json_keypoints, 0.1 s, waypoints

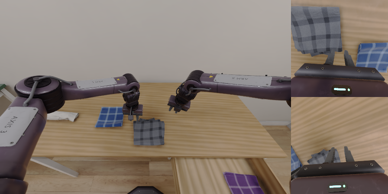R 560 -176 936, 25 9 -97, -29 -94 -16, 30. L 523 69 894, 0 0 -100, 8 100 0, 30. Base. Head 0 45. Camera 139 -1 1480, 70 0 -71, 0 -100 0
{"right": {"points": [531.0, -187.3, 1051.9, 567.8, -152.6, 940.2, 553.1, -200.0, 931.9]}, "left": {"points": [522.9, 69.6, 1014.3, 524.9, 94.2, 894.3, 521.0, 44.1, 894.4]}, "base": [0.0, 0.0, 0.000], "head": [-0.002, 0.786]}

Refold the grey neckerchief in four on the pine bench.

{"right": {"points": [537.4, -186.7, 1051.5, 574.2, -152.1, 939.8, 562.7, -200.6, 932.3]}, "left": {"points": [529.2, 68.9, 1012.3, 528.9, 94.3, 892.4, 529.0, 44.1, 892.3]}, "base": [0.0, 0.4, 0.000], "head": [-0.001, 0.786]}
